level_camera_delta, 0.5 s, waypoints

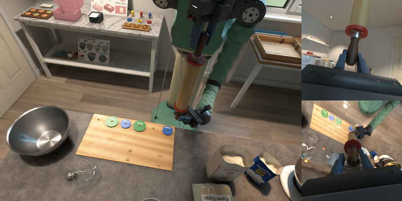R 159 259 462, 0 100 1, 85 0 52, 42. L 159 622 463, -75 -54 -39, -46 0 89, 28. Camera 824, 4 75 66, 100 -5 0

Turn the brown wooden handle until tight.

R499501499501404499500 L499499499500500500472
